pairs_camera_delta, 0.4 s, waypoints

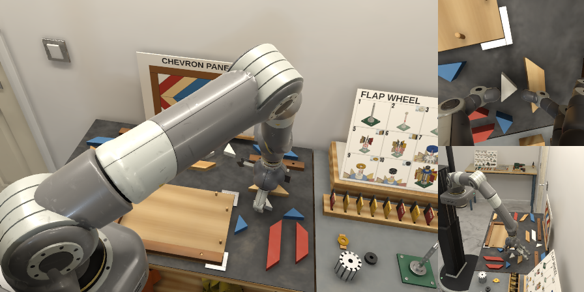R 150 167 1162, 0 68 73, 42 -66 62, 38, tips 0 -32 158, 30 124 157, 0 29 161, -30 125 157. Base. Camera 1794, 3 -73 -69

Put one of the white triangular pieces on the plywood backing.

position x=-1 y=+9 z=+7 grip=-15 thumb thumb_x=+0 thumb_y=+7 thumb_z=+0 index index_x=+0 index_y=+0 index_z=+0 middle middle_x=+0 middle_y=-10 middle_z=+0 ring ring_x=+0 ring_y=+0 ring_z=+0 | base forward=+0 left=+0 turn_left=+0.0
